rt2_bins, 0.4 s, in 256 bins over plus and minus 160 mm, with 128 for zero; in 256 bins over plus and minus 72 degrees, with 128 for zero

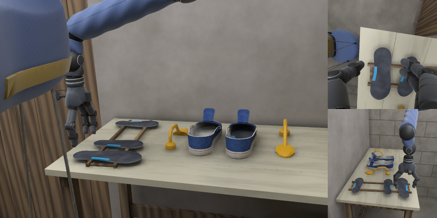R 643 142 96, 0 -1 -100, 100 10 0, 96, tips 0 -60 177, 15 58 178, -15 59 178. Base. Camera -356 -520 517, 90 32 -28, 32 -95 -6

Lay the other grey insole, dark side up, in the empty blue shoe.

0 128 128 120 128 128 128 94 128 128 128 128 128 128 128 128 128 128 128 128
